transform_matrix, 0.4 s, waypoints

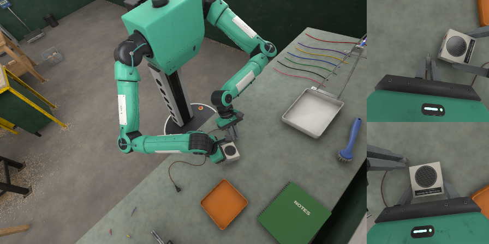R 586 -211 888, 23 44 -87, 89 -46 0, 75. L 562 -112 891, 48 -13 -87, -30 -95 -2, 13. Camera 799 -457 1646, -53 25 -81, 66 72 -21
right matrix: 0.403 0.887 0.225 0.586 0.771 -0.461 0.438 -0.211 0.493 -0.002 -0.870 0.888; gripper: 0.075
left matrix: 0.825 -0.298 0.481 0.562 -0.269 -0.954 -0.131 -0.112 0.498 -0.021 -0.867 0.891; gripper: 0.013

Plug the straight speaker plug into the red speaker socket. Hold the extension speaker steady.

right matrix: 0.401 0.887 0.230 0.586 0.770 -0.462 0.439 -0.211 0.496 0.001 -0.868 0.888; gripper: 0.065
left matrix: 0.692 -0.532 0.487 0.575 -0.528 -0.834 -0.161 -0.113 0.492 -0.145 -0.858 0.901; gripper: 0.000
